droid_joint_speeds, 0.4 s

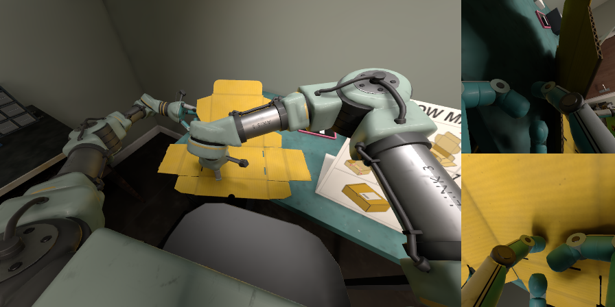R joints 101 -10 -101 107 -139 94 126, 405 173 17, 44 17 -88, -79 54 -28, 10, tips 0 1 145, 16 9 108, -16 9 108. L joints 67 49 -71 46 -51 100 -131, 595 298 43, 17 -97 -17, 0 -17 98, 9, tips 0 0 147, 16 -9 108, -17 -9 108. Torso joints 249. Base. Head 17 49. Camera 98 24 442, 63 19 -75, 30 -96 0

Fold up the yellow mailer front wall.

[0.00, 0.00, 0.00, 0.00, 0.00, 0.00, 0.00, 0.93, 0.000, -0.002, 0.003, 0.000, 0.000, 0.000, 0.000, 0.000, 0.000, 0.00, -0.21, 0.01, 0.33, 0.08, -0.44, 0.56, 0.93, 0.000, 0.000, 0.000, 0.000, 0.000, 0.000, 0.000, 0.000, 0.000, 0.000, 0.000, 0.000, 0.000, 0.00, 0.00]
